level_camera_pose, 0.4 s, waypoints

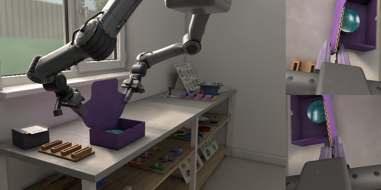R -93 275 1434, -35 71 -61, -87 0 50, 7. L -254 275 1156, 35 71 61, 87 0 -50, 15. Base. Camera 430, 0 17 99, 100 0 0
R477569608465571439413500550007 L436569539535571561587500450015 B500500500

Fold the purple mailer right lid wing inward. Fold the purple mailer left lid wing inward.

R477569608465571439413500550004 L436569539535571561587500450007
